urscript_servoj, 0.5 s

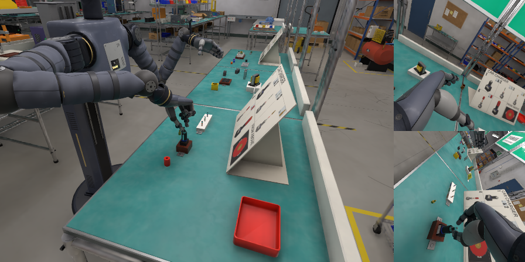R joints 94 74 -101 125 86 -37 -26, 473 -210 899, 33 -2 -94, 31 95 9, 6, tips 15 32 124, 15 62 126, 6 43 74, -10 41 65, -21 39 59. L joints 11 30 34 130 69 -83 60, 473 307 1046, 40 -83 -40, -91 -42 -2, 96, tips 15 12 123, 21 -106 124, 4 -106 125, -13 -107 122, -28 -104 102. Torso joints 613. Base. Camera 654 -863 1284, -17 84 -51, 98 22 3
servoj([1.6366, 1.2935, -1.7677, 2.1812, 1.5060, -0.6504, -0.4609]) # right
rq_move(239) # right
set_thumb([0.015, 0.032, 0.124]) # right
set_index([0.015, 0.062, 0.126]) # right
set_middle([0.006, 0.043, 0.074]) # right
set_ring([-0.010, 0.041, 0.065]) # right
set_little([-0.021, 0.039, 0.059]) # right
servoj([0.1970, 0.5225, 0.5992, 2.2706, 1.2030, -1.4542, 1.0453]) # left
rq_move(0) # left
set_thumb([0.015, 0.012, 0.123]) # left
set_index([0.021, -0.106, 0.124]) # left
set_middle([0.004, -0.106, 0.125]) # left
set_ring([-0.013, -0.107, 0.122]) # left
set_little([-0.028, -0.104, 0.102]) # left
set_torso([0.613])
set_base([0.000, 0.000, 0.0000])

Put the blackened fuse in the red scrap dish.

servoj([1.6265, 1.2936, -1.7718, 2.1807, 1.4953, -0.6409, -0.4597]) # right
rq_move(255) # right
set_thumb([0.015, 0.037, 0.124]) # right
set_index([0.016, 0.056, 0.126]) # right
set_base([0.000, 0.000, 0.0004])
